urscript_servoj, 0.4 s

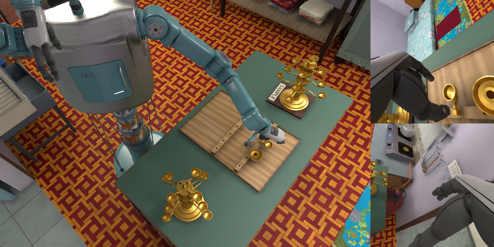R joints 148 20 -80 107 -69 100 -89, 287 -30 1455, 0 0 -100, 100 0 0, 96, tips 15 -12 123, 21 106 124, 4 106 125. L joints 11 47 0 74 9 -80 54, 358 645 918, -28 7 -96, -38 -93 4, 37, tips 15 -11 124, 15 -82 125, 7 -43 74. Torso joints 445. Base. Camera 865 263 1939, -54 3 -84, 15 99 -7
servoj([2.5766, 0.3520, -1.3945, 1.8745, -1.1961, 1.7439, -1.5600]) # right
rq_move(0) # right
set_thumb([0.015, -0.012, 0.123]) # right
set_index([0.021, 0.106, 0.124]) # right
set_middle([0.004, 0.106, 0.125]) # right
servoj([0.1868, 0.8253, 0.0011, 1.2830, 0.1633, -1.3970, 0.9468]) # left
rq_move(157) # left
set_thumb([0.015, -0.011, 0.124]) # left
set_index([0.015, -0.082, 0.125]) # left
set_middle([0.007, -0.043, 0.074]) # left
set_torso([0.445])
set_base([0.000, 0.000, 0.0000])

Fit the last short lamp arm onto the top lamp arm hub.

servoj([0.1969, 0.8171, -0.0077, 1.2621, 0.1521, -1.3860, 0.9520]) # left
rq_move(156) # left
